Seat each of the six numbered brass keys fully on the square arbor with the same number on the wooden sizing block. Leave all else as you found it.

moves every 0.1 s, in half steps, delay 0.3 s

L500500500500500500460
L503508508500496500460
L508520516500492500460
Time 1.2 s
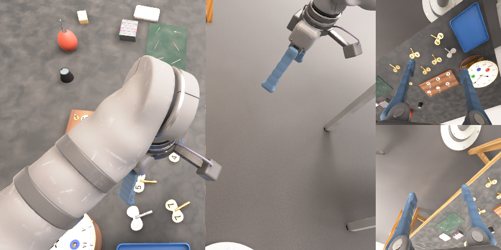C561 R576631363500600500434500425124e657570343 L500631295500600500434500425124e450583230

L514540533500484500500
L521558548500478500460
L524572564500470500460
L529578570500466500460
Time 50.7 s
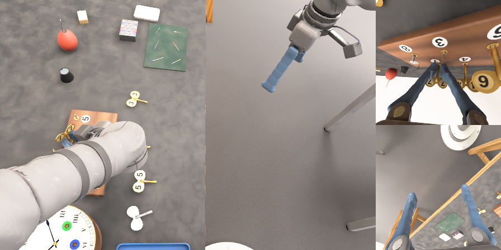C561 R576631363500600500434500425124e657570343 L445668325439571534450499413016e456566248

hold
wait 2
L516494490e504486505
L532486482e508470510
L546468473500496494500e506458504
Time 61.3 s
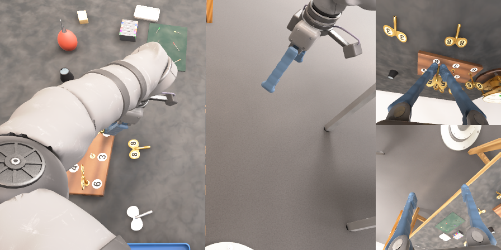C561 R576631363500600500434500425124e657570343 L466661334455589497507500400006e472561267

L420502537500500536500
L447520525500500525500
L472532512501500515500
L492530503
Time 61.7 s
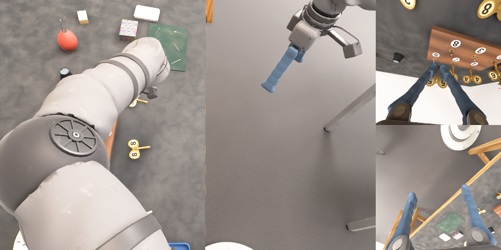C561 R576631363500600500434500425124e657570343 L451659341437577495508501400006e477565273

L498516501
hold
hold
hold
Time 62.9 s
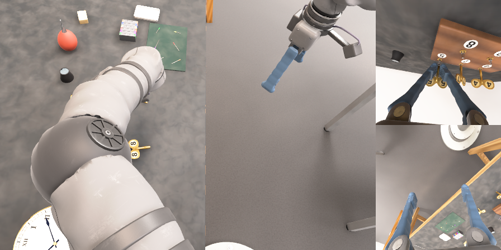C561 R576631363500600500434500425124e657570343 L446664343430571495508501400006e482572277

L502506499500478500500
L502506499500470500500
L502506499500468500500
L502506499500470500500e546552522
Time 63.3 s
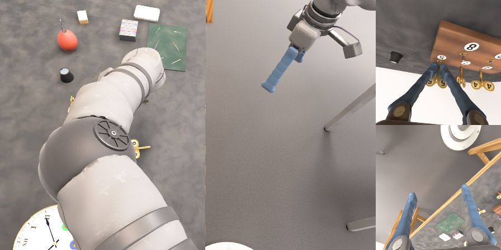C561 R576631363500600500434500425124e657570343 L445665343430571494510501401006e483574278

L502506499500472500500
L502506499501480497500
hold
hold
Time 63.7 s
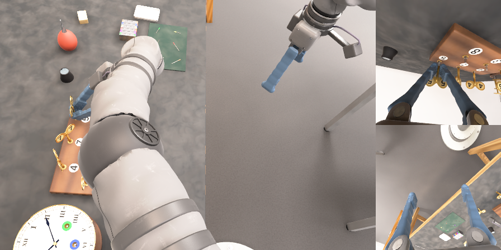C561 R576631363500600500434500425124e657570343 L445665343432570480529501404006e491580283

hold
L502506499500494500500
L502506499500488500500
hold
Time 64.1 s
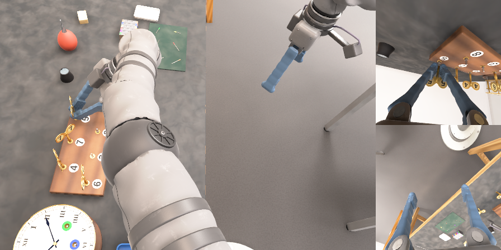C561 R576631363500600500434500425124e657570343 L445665343434571474537501407006e496585284

hold
hold
hold
hold
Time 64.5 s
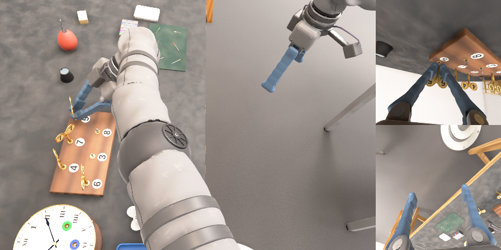C561 R576631363500600500434500425124e657570343 L445665343435571471542501409006e500588286

L502506499499504498500
L502510499499508498500
L502514499500510500500
L502518499500510500500
L502522499499504498500
L504522499499498496500
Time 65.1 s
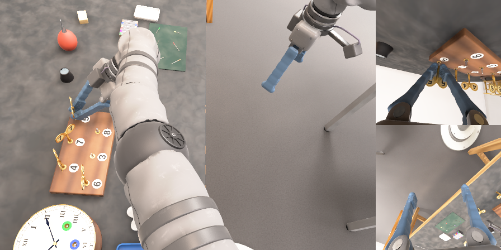C561 R576631363500600500434500425124e657570343 L445666343435571473540501408006e497586285

hold
hold
hold
hold
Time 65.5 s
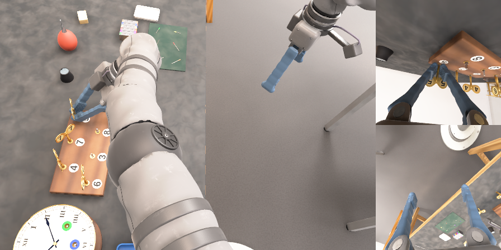C561 R577631363500600500434500425124e657570343 L445668343434571474538501408006e498588285

L502506499499500498510
L502504499499500498509
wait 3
L499502498
hold
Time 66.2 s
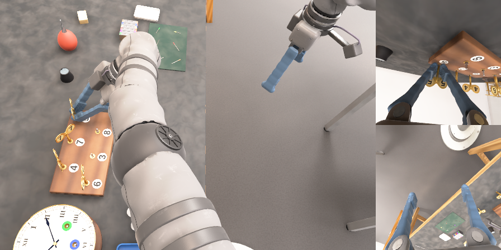C561 R576631363500600500434500425124e657570343 L446668344435571474538501407015e498588285

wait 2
L517494505
L536486513500502500500
L552468522500506494500
L555456525501512485485
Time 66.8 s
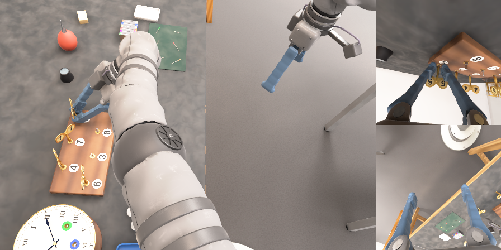C561 R576631363500600500434500425124e657570343 L446668343435571473538500408015e499588285

L554460526502518474500
L550472527503522467500
L543490527502524463500
L538502529501526461500
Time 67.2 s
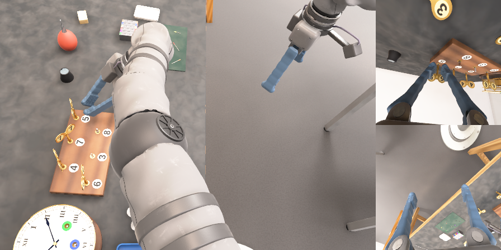C561 R576631363500600500434500425124e657570343 L455662347437575477533499406015e498582286

L535508528502526463500
L535508528504526463500
L535508528504526463500
L537508527504526463500
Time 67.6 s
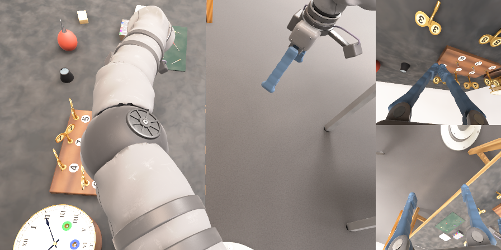C561 R576631363500600500434500425124e657570343 L463661353455588487515494401000e491575283

L537508527504526463500
L537508527504526463500
L537510527504528463500
L537512527503526465500
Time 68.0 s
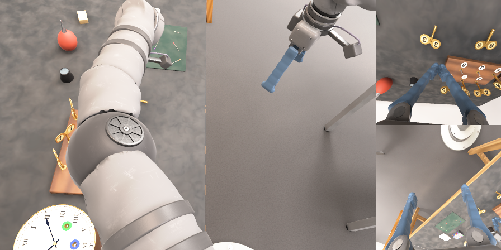C561 R576631363500600500434500425124e657570343 L469662357473596494500494400000e488576281

L535518528503520473500
L532526525502512482500
L522522515501506491500
hold
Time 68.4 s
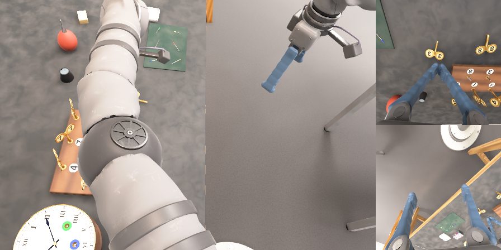C561 R576631363500600500434500425124e657570343 L476664362494600499482498402000e490580282

hold
hold
hold
hold
